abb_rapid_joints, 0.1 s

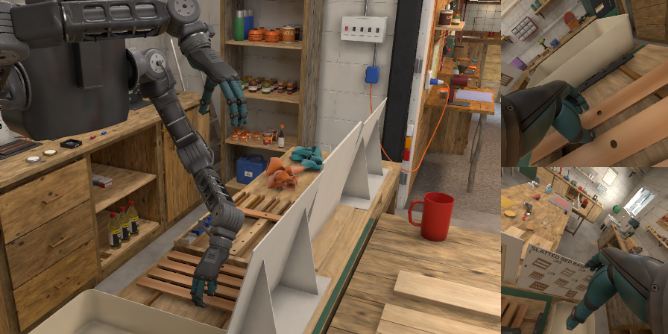R joints 121 17 -100 84 -95 77 -112, 592 9 590, 0 0 -100, 100 0 0, 96, tips 15 -12 123, 21 106 124, 4 106 125, -13 107 122. L joints 15 19 -36 81 55 -56 -53, 472 64 44, 1 -4 -100, -31 95 -4, 43, tips 15 -18 125, 24 -76 125, 6 -76 126, -10 -40 66. Torso joints 603. Base. Camera 1317 -745 866, -61 71 -35, 76 65 2
T_ROB_R: MoveAbsJ [120.9,16.8,-100.4,84.3,-94.7,77.4,-111.5], vmax, fine, tool0;
T_ROB_R: g_MoveTo 96.0;
T_ROB_R: Set_thumb [15.0,-12.0,123.1];
T_ROB_R: Set_index [21.1,105.6,124.2];
T_ROB_R: Set_middle [4.0,106.3,125.3];
T_ROB_R: Set_ring [-12.5,106.7,121.6];
T_ROB_L: MoveAbsJ [15.3,19.4,-36.2,81.5,55.0,-56.3,-52.7], vmax, fine, tool0;
T_ROB_L: g_MoveTo 42.5;
T_ROB_L: Set_thumb [14.7,-18.2,124.6];
T_ROB_L: Set_index [23.8,-75.7,125.5];
T_ROB_L: Set_middle [5.9,-75.8,125.5];
T_ROB_L: Set_ring [-10.0,-40.0,65.7];
Set_torso [603.4];
Set_base [0.0,0.0,0.0];

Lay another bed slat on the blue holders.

T_ROB_L: MoveAbsJ [15.3,19.2,-36.2,80.8,55.2,-55.8,-53.2], vmax, fine, tool0;
T_ROB_L: Set_thumb [14.5,-17.7,124.7];
T_ROB_L: Set_index [23.9,-76.0,125.5];
T_ROB_L: Set_middle [6.4,-76.2,125.6];
T_ROB_L: Set_ring [-10.2,-40.4,65.0];
